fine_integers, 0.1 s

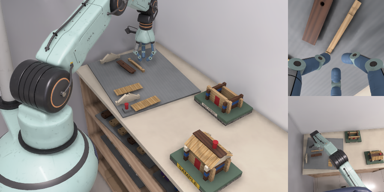R 544 350 75, -7 -2 -100, 100 2 -7, 23, tips 0 -20 147, 17 10 147, -17 10 147. Base. Camera -150 -672 828, 44 65 -63, 83 -56 0
54353,34952,7505,-21774,-22124,918,2321,0,-1987,14719,1688,982,14661,-1674,982,14654,0,0,0

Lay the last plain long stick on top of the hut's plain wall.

53508,38589,6004,-21746,-22102,736,2306,0,-2054,14723,1653,991,14676,-1641,990,14670,1,1,0
